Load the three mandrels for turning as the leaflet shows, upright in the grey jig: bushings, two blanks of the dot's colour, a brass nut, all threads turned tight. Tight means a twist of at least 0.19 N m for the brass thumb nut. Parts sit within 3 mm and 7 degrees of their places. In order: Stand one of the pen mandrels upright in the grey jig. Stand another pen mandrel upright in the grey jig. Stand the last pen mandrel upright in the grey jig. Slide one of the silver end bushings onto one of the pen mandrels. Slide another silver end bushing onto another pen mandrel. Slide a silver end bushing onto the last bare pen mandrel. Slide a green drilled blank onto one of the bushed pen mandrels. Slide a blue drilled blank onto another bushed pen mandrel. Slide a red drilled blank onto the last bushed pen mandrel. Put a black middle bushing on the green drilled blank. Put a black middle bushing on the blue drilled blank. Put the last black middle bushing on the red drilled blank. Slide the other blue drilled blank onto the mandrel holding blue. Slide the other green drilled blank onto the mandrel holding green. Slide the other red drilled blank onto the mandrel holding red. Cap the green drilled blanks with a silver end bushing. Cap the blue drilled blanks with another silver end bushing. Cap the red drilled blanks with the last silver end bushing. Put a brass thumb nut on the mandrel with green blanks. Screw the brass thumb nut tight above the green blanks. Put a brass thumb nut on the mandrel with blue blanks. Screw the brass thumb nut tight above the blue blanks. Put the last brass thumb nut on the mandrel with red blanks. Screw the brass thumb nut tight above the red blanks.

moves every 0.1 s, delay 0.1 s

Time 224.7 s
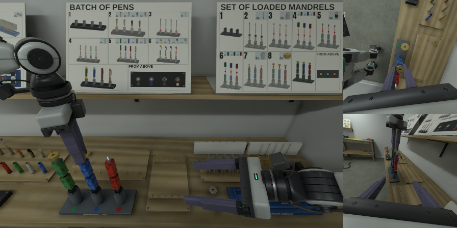C531 R516590318411534529531500595099e626522263 L441578327500600500475500597023e389505273 E504531

L500500500500557500500
L500500500500557500500
L500500500500557500500e498506501
L500500500500557500500
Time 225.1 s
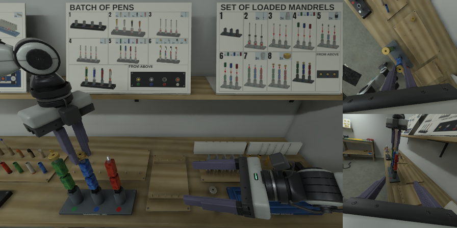C531 R516590318411534529531500595099e626522263 L441578327500600500557500582023e387509274 E504531

L500500500500558500500
L500500500500558500500e499506502
L500500500500557500500
L500500500500557500500
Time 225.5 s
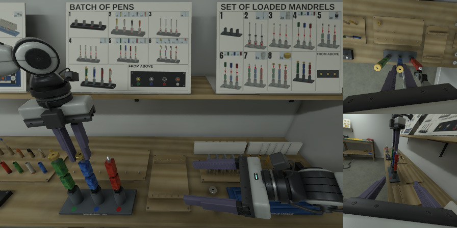C531 R516590318411534529531500595099e626522263 L441578327500600500598500520023e386512275 E504531

L500500500500557500500e499504502
L500500500500557500500
L500500500500557500500
L500500500500557500500e500503501
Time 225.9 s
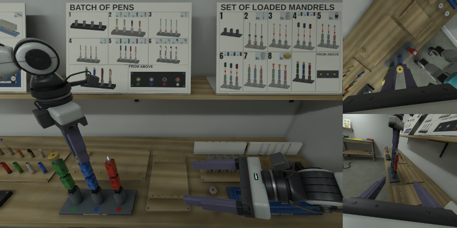C531 R516590318411534529531500595099e626522263 L441578327500600500572500430023e386514275 E504531

L500500500500557500500
L501500500500558500500
L500500500500558500500e500504502
L500500500500557500500
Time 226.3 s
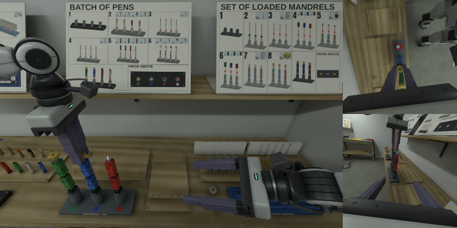C531 R516590318411534529531500595099e626522263 L441578327500600500504500400023e386516276 E504531

L500500500500557500500
L500500500500557500500e499504501
L500500500500557500500
L500500500500557500500
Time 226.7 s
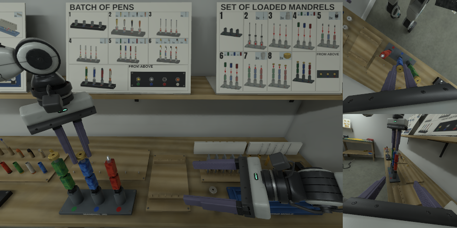C531 R516590318411534529531500595099e626522263 L441578327500600500420500440023e385518277 E504531

L500500500500557500500e499504500
L500500500500557500500
L500500500500558500500e499503500
L500500500500554500500
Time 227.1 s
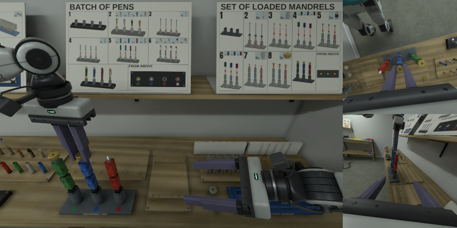C531 R516590318411534529531500595099e626522263 L441578327500600500401500511023e385520278 E504531

L500500500500533500500
L500500500500511500500
L500500500500502500500
hold
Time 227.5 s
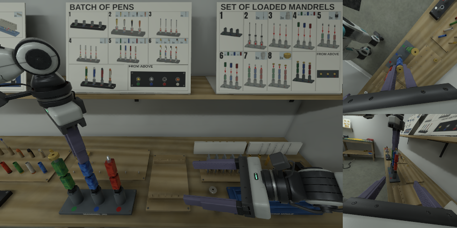C531 R516590318411534529531500595099e626522263 L441578327500600500426500567023e385521278 E504531

hold
L500500500500500500510
hold
hold
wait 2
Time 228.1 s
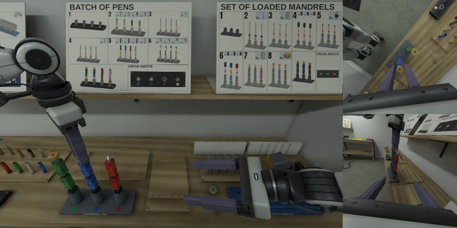C531 R516590318411534529531500595099e626522263 L441578327500600500426500567033e385521278 E504531

hold
L500500500500496500500
L500500500500476500500
L500500500500454500500e500495498
L500500500500445500500
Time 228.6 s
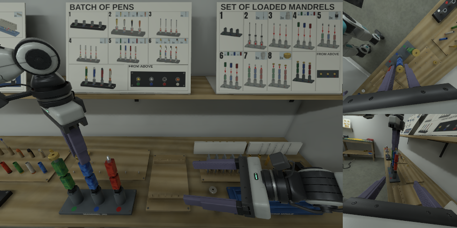C531 R516590318411534529531500595099e626522263 L441578327500600500422500562033e385521278 E504531

L500500500500443500500
L500500500500443500500e500495498
L500500500500443500500
L500500500500443500500
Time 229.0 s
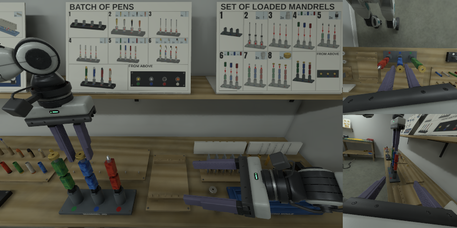C531 R516589318411534529531500595099e626522263 L441578327500600500403500474033e385519277 E504531

L500500500500443500500e500494498
L500500500500442500500
L500500500500442500500
L500500500500443500500e501495498
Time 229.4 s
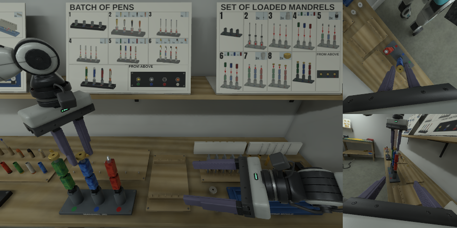C531 R516590318411534529531500595099e626522263 L441578327500600500457500410033e385517276 E504531

L500500500500443500500
L500500499500443500500
L500500500500443500500e502493499
L500500500499443500500
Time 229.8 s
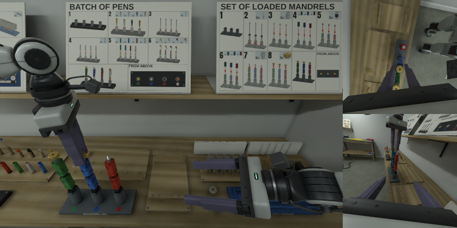C531 R516589318411534529531500595099e625522263 L441578327500600500541500409033e385516276 E504531

L500500500500443500500
L500500500500443500500e501494498
L500500500500443500500
L500500500500443500500e502492498
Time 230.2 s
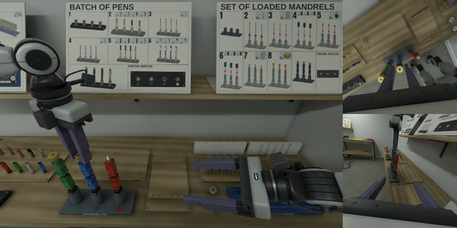C531 R516590318411534529531500595099e626522263 L441578327500600500596500472033e386513275 E504531

L500500500500443500500
L500499500500443500500
L500500500500443499500e502493497
L500500500500443499500
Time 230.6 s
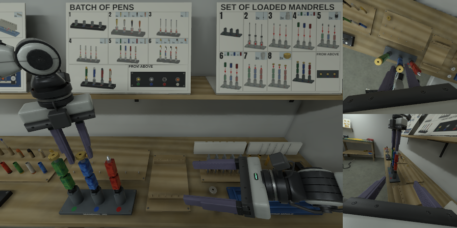C531 R516590318411534529531500595099e626522263 L441578327499600500589500545033e387510275 E504531

L500500500500443500500
L500500500500442500500e503492498
L500500500500442500500
L500500500500443500500
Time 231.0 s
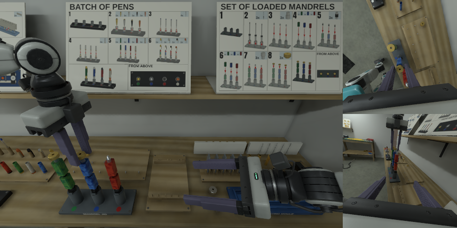C531 R516589318411534529531500595099e626522263 L441578327500600500512500599033e388507273 E504531

L500500500500447500478e503491498
L500500500500467500500
hold
hold
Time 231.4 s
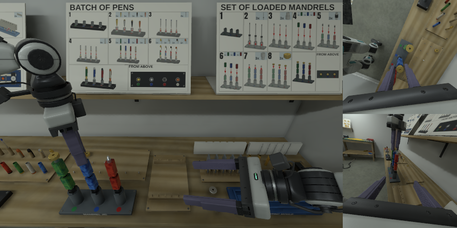C531 R516590318411534529531500595099e626523263 L441579327500600500444500583033e389504273 E504531

L500500500500500500500
hold
L500500500500504500500
L500500500500524500500
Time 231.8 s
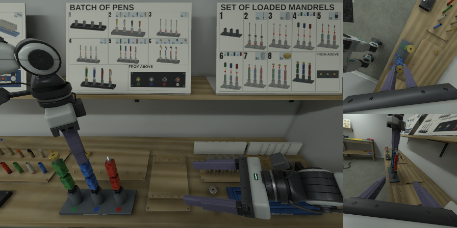C531 R516590318411534529531500595099e626523263 L441579327500600500444500583023e389504273 E504531

L500500500500545500500
L500500500500555500500e497507501
L500500500500557500500
L500500500500557500500
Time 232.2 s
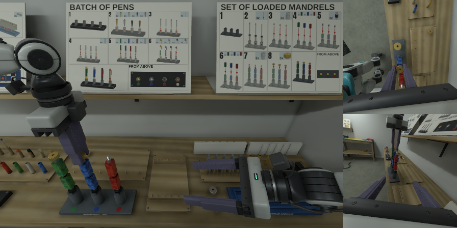C531 R516590318411534529531500595099e626522263 L441578327500600500507500600023e388506273 E504531

L500500500500557499500e497507501
L500500500500558499500
L500500500500558500500
L500500500500557500500e498505501
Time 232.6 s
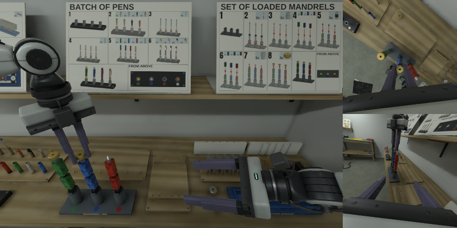C531 R516589318411534529531500595099e626522263 L441578327500600500581500559023e387510274 E504531

L500500500500557500500
L500500500500557500500
L500500500500557500500e499505502
L500500500500557500500
